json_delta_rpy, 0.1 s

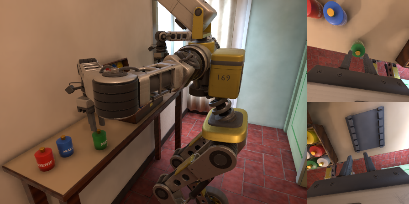R 345 -302 143, 0 0 -100, -1 -100 0, 34. L 320 344 94, 0 0 -100, -1 -100 0, 34. Base. Camera -134 808 436, 41 -83 -39, -90 -43 -3

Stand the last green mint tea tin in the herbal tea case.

{"left": {"position": {"x": 0.3, "y": 0.0, "z": -4.9}}}
